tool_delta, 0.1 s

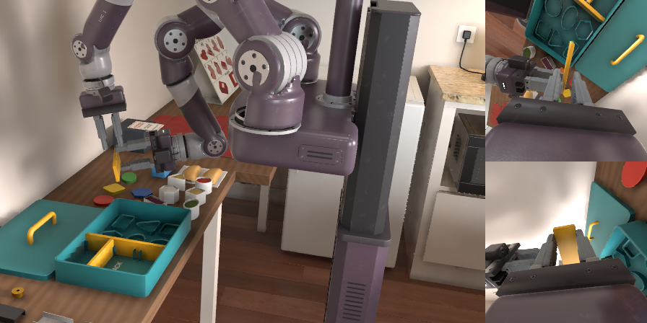R -259 509 1276, -97 18 -17, 17 98 3, 39. L -272 453 1229, 19 98 1, -97 19 -18, 24. Base. Camera 669, 2 37 93, 100 -6 0

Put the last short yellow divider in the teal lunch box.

R500500500500500500490 L500500507 B500500500
